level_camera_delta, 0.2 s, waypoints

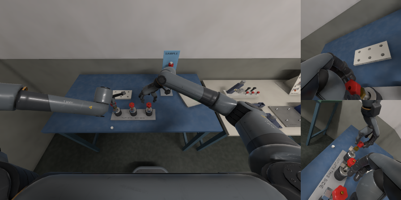R -12 522 404, 1 100 -4, -100 1 3, 55, tips 17 11 124, 27 82 125, 6 82 125, -13 40 66. L -250 545 400, 2 100 0, 51 -1 -86, 28, tips 17 -24 123, 25 -68 125, 6 -69 125, -13 -42 56. Base. Head 0 52. Camera 697, 0 79 62, 100 0 0

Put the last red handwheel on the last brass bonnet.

R500500500500500500501t499500500i500500500m500500500r500500499 L500502500500500500486t501485497i499508499m500508498r500500501 B500500499 E498500
